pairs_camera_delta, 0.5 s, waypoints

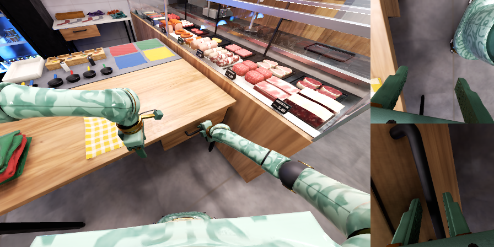R 95 39 771, -35 -4 94, 36 92 17, 30. L -159 85 466, 1 64 77, 23 75 -62, 66. Base. Head -4 52. Camera 1351, 0 -62 -78

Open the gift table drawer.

R: position x=+0 y=+0 z=+0 grip=-30 | L: position x=+0 y=+0 z=+0 | base forward=+0 left=+0 turn_left=+0.0
